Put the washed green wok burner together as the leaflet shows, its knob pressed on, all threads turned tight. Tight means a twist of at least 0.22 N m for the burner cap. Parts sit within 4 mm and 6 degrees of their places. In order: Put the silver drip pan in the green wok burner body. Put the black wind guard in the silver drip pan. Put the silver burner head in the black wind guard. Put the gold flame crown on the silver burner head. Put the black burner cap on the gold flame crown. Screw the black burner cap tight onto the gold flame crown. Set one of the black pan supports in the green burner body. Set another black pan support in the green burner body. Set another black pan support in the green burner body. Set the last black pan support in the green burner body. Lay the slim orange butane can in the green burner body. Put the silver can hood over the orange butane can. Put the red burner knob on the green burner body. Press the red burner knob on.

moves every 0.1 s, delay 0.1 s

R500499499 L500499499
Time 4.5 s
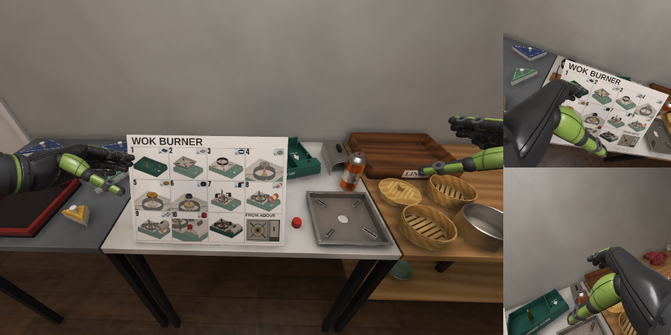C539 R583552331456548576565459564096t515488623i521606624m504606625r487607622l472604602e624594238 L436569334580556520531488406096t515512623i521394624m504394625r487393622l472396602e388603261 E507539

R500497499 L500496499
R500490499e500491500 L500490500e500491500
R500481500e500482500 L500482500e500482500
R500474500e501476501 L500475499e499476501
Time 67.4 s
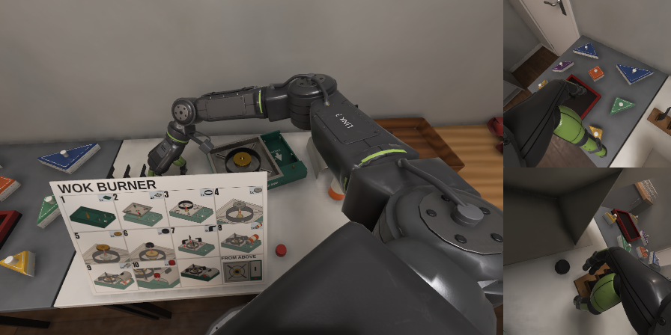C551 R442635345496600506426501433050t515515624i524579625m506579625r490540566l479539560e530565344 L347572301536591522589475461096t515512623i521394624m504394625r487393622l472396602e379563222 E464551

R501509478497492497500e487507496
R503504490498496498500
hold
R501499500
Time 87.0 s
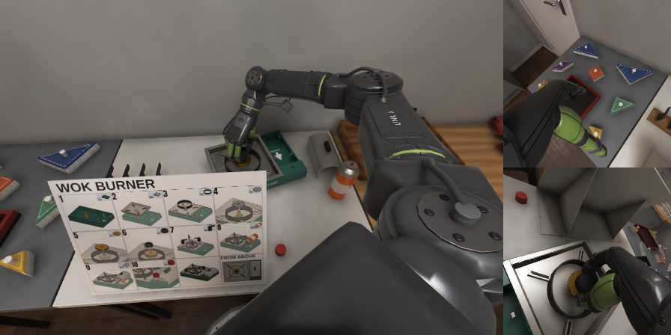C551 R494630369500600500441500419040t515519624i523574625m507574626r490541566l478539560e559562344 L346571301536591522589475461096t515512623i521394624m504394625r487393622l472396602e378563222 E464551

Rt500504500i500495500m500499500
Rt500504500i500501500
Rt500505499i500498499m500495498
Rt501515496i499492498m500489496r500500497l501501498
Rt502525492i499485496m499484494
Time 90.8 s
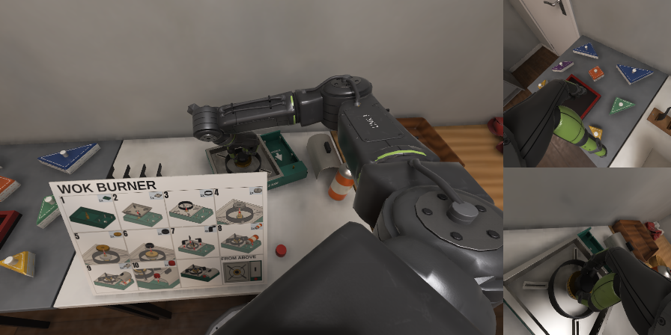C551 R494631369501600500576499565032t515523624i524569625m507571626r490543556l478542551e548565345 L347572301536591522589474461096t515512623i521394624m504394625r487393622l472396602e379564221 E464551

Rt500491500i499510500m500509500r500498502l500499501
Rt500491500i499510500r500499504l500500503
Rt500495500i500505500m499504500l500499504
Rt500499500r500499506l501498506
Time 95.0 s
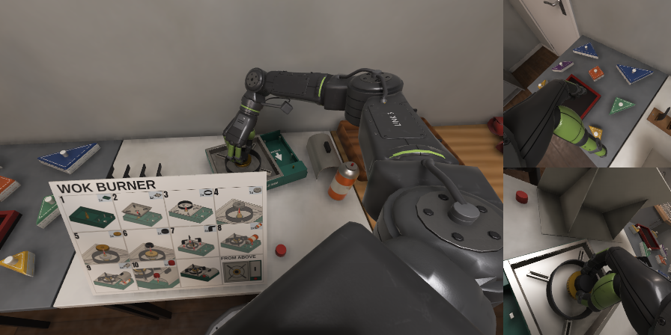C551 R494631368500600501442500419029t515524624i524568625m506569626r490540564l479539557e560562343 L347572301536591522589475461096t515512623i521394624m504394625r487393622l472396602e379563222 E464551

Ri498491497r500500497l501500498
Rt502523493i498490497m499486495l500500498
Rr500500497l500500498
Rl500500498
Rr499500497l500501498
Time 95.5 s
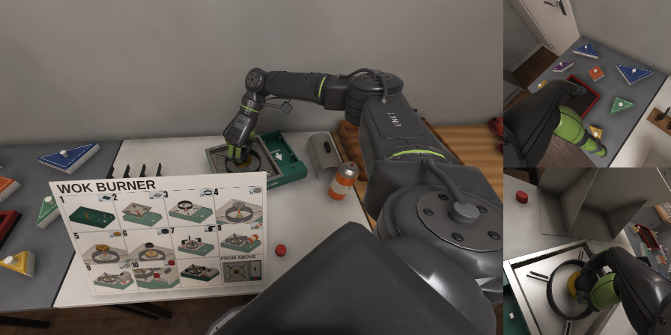C551 R494631368500600500442500419029t515525624i524568625m506569626r491540560l479539554e560562343 L347571301536591522589475461096t515512623i521394624m504394625r487393622l472396602e378563222 E464551

hold
hold
R500497499t501523493r500501499l500501499
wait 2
R500497499500518501500r500501499l500501499
R500497499500536501500e532494492
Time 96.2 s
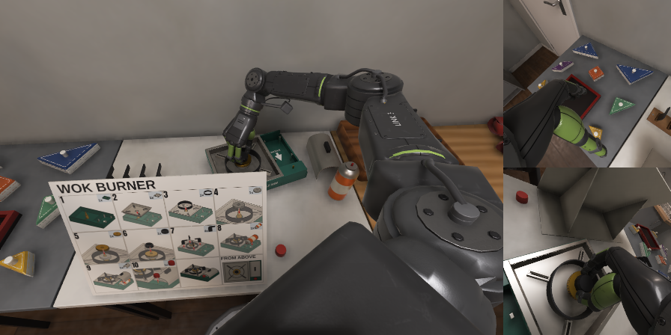C551 R494631368500600500439500420029t515524624i524568625m506568626r490541557l478541552e560562343 L347571301536591522589475461096t515512623i521394624m504394625r487393622l472396602e378563222 E464551

R501497499500543501500
R501497499500543500500t502527491i499488497m500485494r500502499
R500497499500542500500t502529490i498487496m500484493
R501497500500541501500
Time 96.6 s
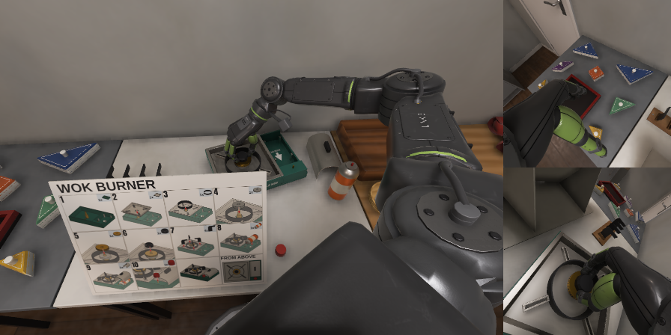C551 R494631368501600501404501471028t515525624i524568625m506569626r490543556l478542551e574560339 L347571301536591522589475461096t515512623i521394624m504394625r487393622l472396602e378563222 E464551

R501496500500537501500e516487493
R501496499500532501500t502528491m500483494
R501496499500529501500
R501496499500528500500
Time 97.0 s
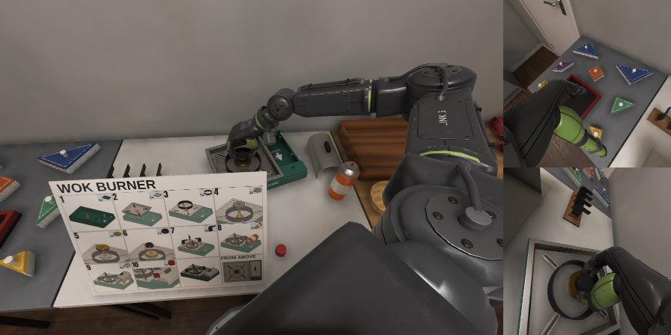C551 R494631368500600500403500523028t514525624i524568625m506569626r490543556l478542551e582555336 L347571301536591522589474461096t515512623i521394624m504394625r487393622l472396602e379563222 E464551

R501496499500529500500
R501496499501531500500
R501496499501533500500
R501496500500537500500
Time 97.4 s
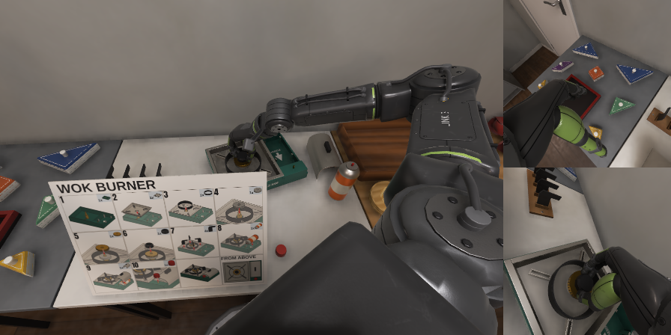C551 R494631368501600500422500562028t514526624i524568625m506570626r490543556l478542551e584555335 L347571301536591522589475461096t515512623i521394624m504394625r487393622l472396602e379563222 E464551

R501496500500541500500
R501496501501543500500
R501496501501543500500
R501496500500544500500
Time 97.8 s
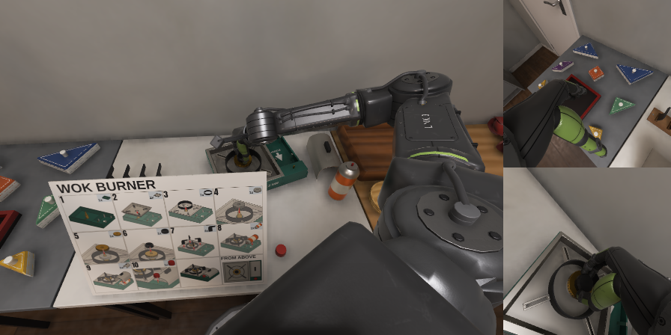C551 R494631368500600500471500596028t515525624i524568625m506569626r490543556l478542551e577559338 L347571301536591522589475461096t515512623i521394624m504394625r487393622l472396602e379563222 E464551

R501496500500543500500e462508512
R501496500500543500500e462508510
R501496500500543500500e461509508
R502496499500543499500e462508506
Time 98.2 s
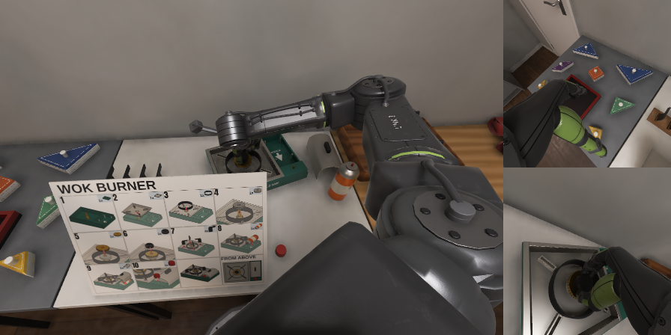C551 R494631368500600499535501594028t515525624i524568625m506569626r490543556l478542551e562564342 L347572301536591522589475461096t515512623i521394624m504394625r487393622l472396602e379563221 E464551

R502496499500542499500
R501496499500528500500t503528490m499483493
R501496498500511500500
hold
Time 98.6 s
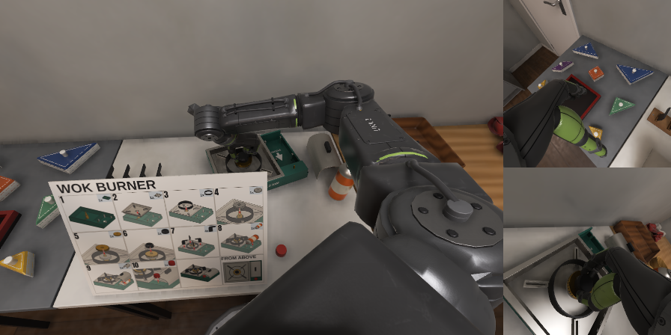C551 R494631368501600499575500566028t515525624i524568625m506569626r490543556l478542551e550568344 L347571301536591522589474461096t515512623i521394624m504394625r487393622l472396602e379563221 E464551

hold
Rt502524492i499489497m500486494
R501496499t500510498i499495499m500494498
Rt500499500i500501500m500501500
Rt500497500i500503500m500503500
Rt500496500i500504500m500504500
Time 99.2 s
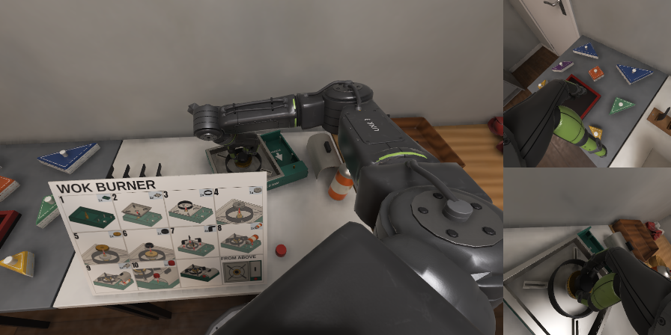C551 R494631368501600499576500566031t515524625i524569625m506570626r490543556l478542551e549568344 L347571301536591522589475461096t515512623i521394624m504394625r487393622l472396602e379563221 E464551

Rt500491500i500510500m500509499r500498504l500498503
Rl500499503
Rt500495500i500504500m500505499r500498507l501498506
Rt500499500m501500500l501500503
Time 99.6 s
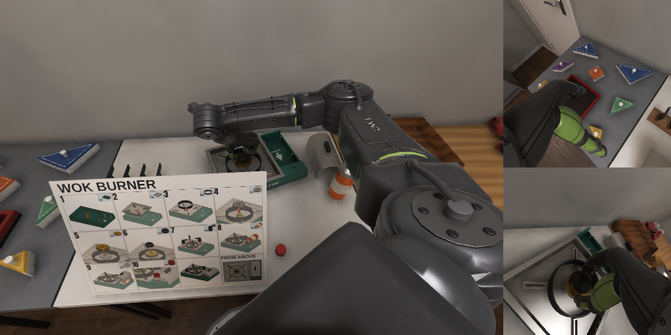C551 R494630369501600499575500566048t515516625i524578625m506578625r490541559l478541553e549567344 L347571301536591522589475461096t515512623i521394624m504394625r487393622l472396602e379563222 E464551

Rt500501500l500500503
R501499499500499500500r500500502l500500502
R501499499501482500500r500500502
R501499499501460501500r500500502
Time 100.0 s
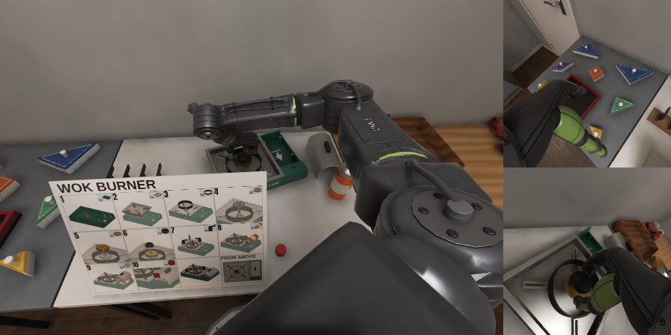C551 R494630368501600499575500566048t515515625i524578625m507578625r490541563l478540557e549567344 L347571301536591522589475461096t515512623i521394624m504394625r487393622l472396602e379563222 E464551

R502499499500449501500r500500502l500500501
R502499499500446500500e545485492
R501499499501445501500
R500499499501446501500l501499501
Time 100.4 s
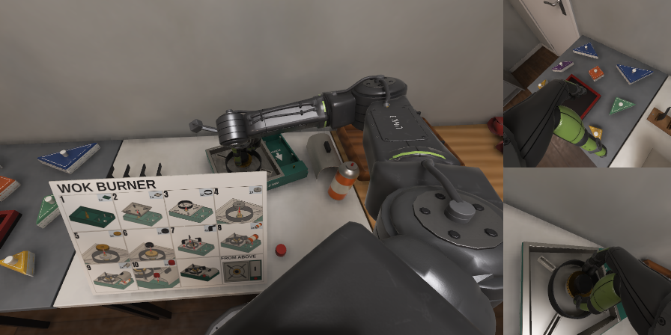C551 R494630369501600499516501599048t515515625i524578625m507578625r490541566l478540559e565563342 L347571301536591522589475461096t515512623i521394624m504394625r487393622l472396602e378563222 E464551

R501499499500449501500
R501498500500452501500e527487488
R501498500500457501500
R500498500500464501500
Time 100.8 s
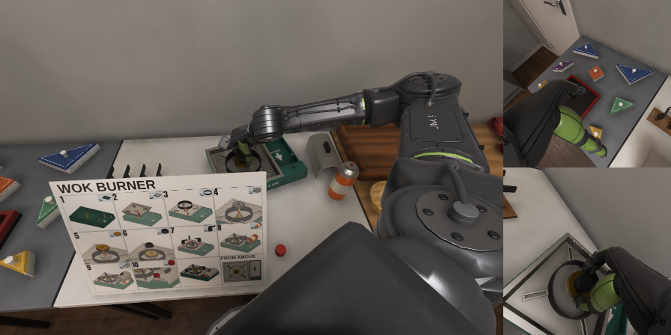C551 R494631368500600499443501582048t515515625i524578625m507578625r490541566l479539560e581558336 L346572301536591522589475461096t515512623i521394624m504394625r487393622l472396602e378563222 E464551

R501499500500468501500e503492499
R501499500501470501500
R500498500501472500500
R501499500501472500500
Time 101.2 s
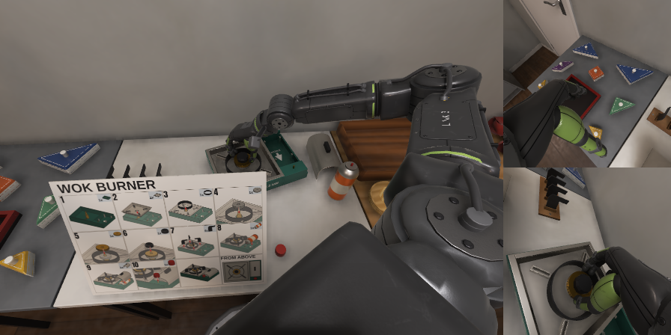C551 R494631369499600499410500544048t515515625i524578625m507578625r490541566l479539560e583555335 L346572301536591522589475461096t515512623i521394624m504394625r487393622l472396602e378563222 E464551

R500499500501470500500
R500499499500469500500e490516504
R500498498500465500500
R501499498500458500500
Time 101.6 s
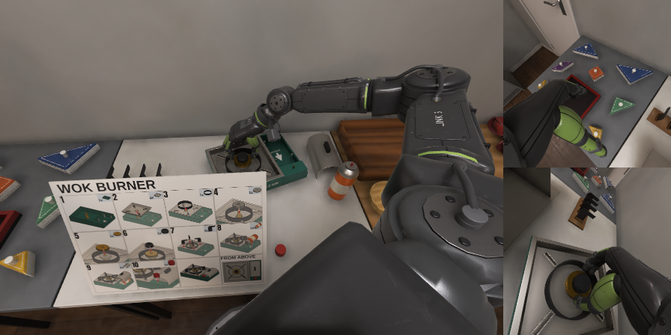C551 R494630369500600499400500502048t515515625i524578625m507578625r490541566l479539560e580558337 L346572301536591522589475461096t515512623i521394624m504394625r487393622l472396602e378563222 E464551

R500499499501451500500
R500500499501447500500
R499499499500451500500
R500498499500470500500
